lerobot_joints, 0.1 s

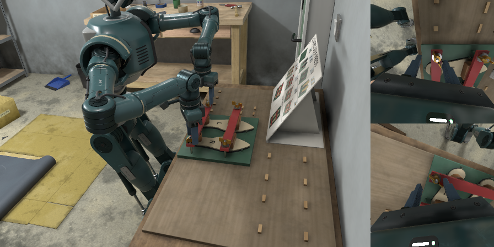R joints 72 75 -77 128 -97 89 -151, 342 -300 105, 0 -1 -100, -39 92 0, 53. L joints 93 10 -99 105 -89 81 164, 355 -34 106, 0 0 -100, 93 -36 0, 53. Torso joints 422. Base. Camera 507 -1203 730, -17 83 -53, 99 15 -8
{"right_j1.pos": 71.9, "right_j2.pos": 75.4, "right_j3.pos": -77.4, "right_j4.pos": 128.2, "right_j5.pos": -96.7, "right_j6.pos": 89.2, "right_j7.pos": -150.9, "right_grip.pos": 48, "left_j1.pos": 93.2, "left_j2.pos": 9.9, "left_j3.pos": -99.2, "left_j4.pos": 104.7, "left_j5.pos": -89.1, "left_j6.pos": 80.8, "left_j7.pos": 163.5, "left_grip.pos": 48, "t1.pos": 422.1, "forward.pos": 0.0, "left.pos": 0.0, "turn_left.pos": 0.0}

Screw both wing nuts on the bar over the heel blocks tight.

{"right_j1.pos": 72.0, "right_j2.pos": 73.8, "right_j3.pos": -77.1, "right_j4.pos": 126.2, "right_j5.pos": -96.8, "right_j6.pos": 89.3, "right_j7.pos": -151.4, "right_grip.pos": 48, "left_j1.pos": 93.1, "left_j2.pos": 8.2, "left_j3.pos": -99.0, "left_j4.pos": 104.8, "left_j5.pos": -89.4, "left_j6.pos": 80.6, "left_j7.pos": 165.1, "left_grip.pos": 48, "t1.pos": 422.1, "forward.pos": 0.1, "left.pos": -0.1, "turn_left.pos": 0.0}
